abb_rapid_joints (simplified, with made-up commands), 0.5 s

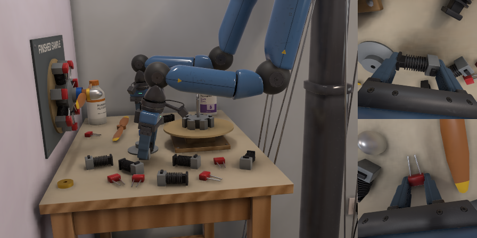R joints 12 13 81 0 -94 96, 510 -310 13, 0 0 -100, 95 -32 0, 30. L joints -6 6 94 2 -88 -10, 514 166 35, 20 -6 -98, 27 96 0, 75. Torso joints 838. Base. Camera 526 1233 396, -10 -96 -25, -99 11 -4
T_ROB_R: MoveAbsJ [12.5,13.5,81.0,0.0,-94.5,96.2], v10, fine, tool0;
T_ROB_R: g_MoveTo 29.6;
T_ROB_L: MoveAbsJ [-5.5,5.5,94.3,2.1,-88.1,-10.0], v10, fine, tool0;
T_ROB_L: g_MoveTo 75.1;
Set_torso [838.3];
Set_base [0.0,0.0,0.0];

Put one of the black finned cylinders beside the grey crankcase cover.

T_ROB_R: MoveAbsJ [12.5,13.4,81.1,0.0,-94.5,96.2], v10, fine, tool0;
T_ROB_R: g_MoveTo 0.0;
T_ROB_L: MoveAbsJ [-5.7,5.1,93.1,1.9,-86.0,-9.9], v20, fine, tool0;
T_ROB_L: g_MoveTo 65.3;
